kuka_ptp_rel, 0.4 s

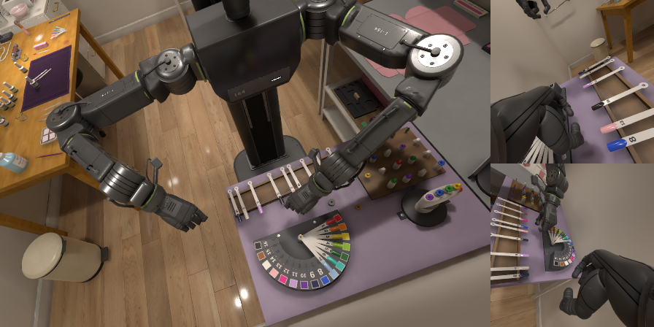R joints 70 87 -66 123 100 -58 -15, 425 -293 214, 0 0 -100, 67 74 0, 10, tips 15 23 91, 15 56 91, 5 37 62, -8 34 55, -18 32 50. L joints 91 28 -115 102 101 -31 -9, 436 -18 70, -16 -2 -99, -24 97 2, 6, tips 15 -26 90, 15 -53 92, 5 -36 62, -8 -34 56, -18 -33 49. Torso joints 695. Base. Camera 684 -107 809, -51 -2 -86, 30 93 -20

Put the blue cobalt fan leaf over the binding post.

R: PTP_REL {A1 0.10, A2 -0.06, A3 0.08, A4 -0.06, A5 0.06, A6 -0.17, A7 0.04}
R: GRIP(10.5)
L: PTP_REL {A1 1.73, A2 4.41, A3 -6.75, A4 16.32, A5 -15.19, A6 4.54, A7 9.71}
L: GRIP(6.2)
SET_torso({t1 -0.9})
